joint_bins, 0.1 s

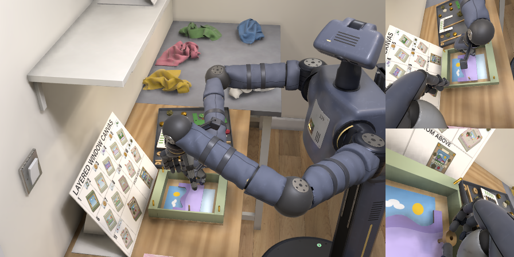R joints 88 14 -109 97 62 -100 128, 513 -81 46, -10 -9 -99, 70 -72 0, 10, tips 18 29 107, 18 63 108, 6 44 66, -10 41 60, -21 40 54. L joints 100 36 -77 71 113 -96 -35, 562 187 311, -17 20 -97, -19 95 23, 96, tips 15 12 123, 21 -106 124, 4 -106 125, -13 -107 122, -28 -104 102. Torso joints 659. Base. Camera 653 1139 1165, -9 -81 -59, -99 13 -2

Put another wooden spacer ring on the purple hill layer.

128 128 128 128 128 128 128 16 128 128 128 128 128 128 128 128 128 128 128 128 128 128 128 128 128 128 128 128 128 128 255 128 128 128 128 128 128 128 128 128 128 128 128 128 128 128 128 128 128 128
